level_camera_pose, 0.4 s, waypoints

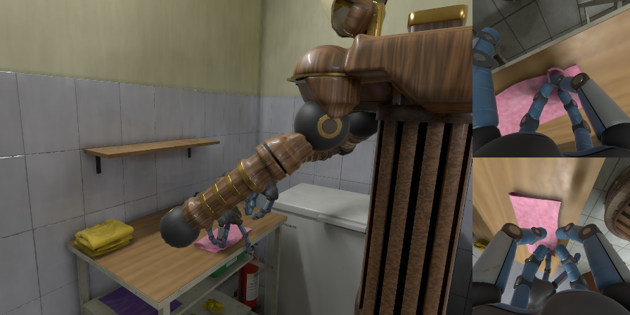R 91 489 1246, -46 88 -9, 31 6 -95, 30, tips 0 -25 179, 25 0 179, 0 24 179, -25 0 179. L -43 566 1104, -10 99 3, -26 0 -97, 2, tips 0 12 179, 115 0 177, 0 -9 180, -33 0 179. Base. Camera 592, 0 17 98, 100 -3 0
R523622561454588491531506405030t500500500i500500500m500500500r500500500 L489642526490599503474500403002t500500500i500500500m500500500r500500500 B500500500

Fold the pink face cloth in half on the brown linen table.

Rt500500499m500500501r499500501 L489642526498600501474500404000t500490495m500516490
